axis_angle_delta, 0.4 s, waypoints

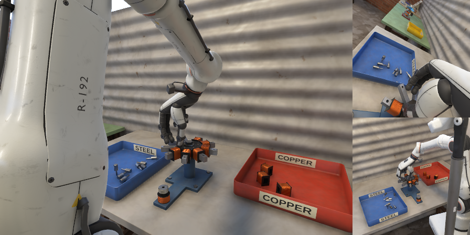R 523 260 159, 0 -1 -100, 17 98 -1, 34, tips 20 39 176, 34 94 178, 9 95 178, -14 57 94, -30 55 85. Base. Camera 33 -207 414, 71 66 -24, 67 -74 -3

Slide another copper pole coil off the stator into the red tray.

position: -2.7 0.0 0.4; rotation: 0.99 0.08 0.09 0.2; gripper: 3.5; thumb: 0.2 0.0 0.0; index: 0.0 -0.1 0.0; ring: 0.0 0.0 0.0; little: 0.0 0.0 -0.1
base: 0.0 0.0 0.0
